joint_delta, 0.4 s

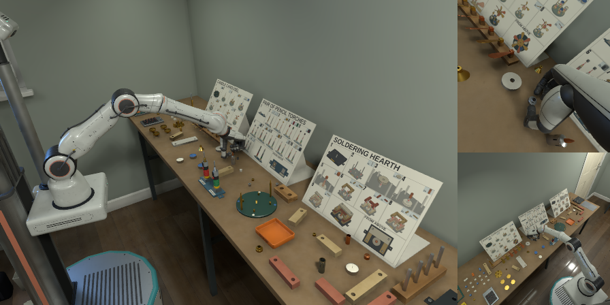R joints -4 50 69 28 41 -67, 824 156 -2, -3 6 -100, 82 57 1, 18, tips 25 39 155, 24 94 156, 9 62 106, -14 57 94, -30 56 85. Torso joints 457. Base. Camera 410 -1286 827, 24 85 -48, 95 -30 -7

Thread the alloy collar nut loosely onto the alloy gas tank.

R500498499497502502494t499505500i500495500m500500500r500500500l501500500 B500500500
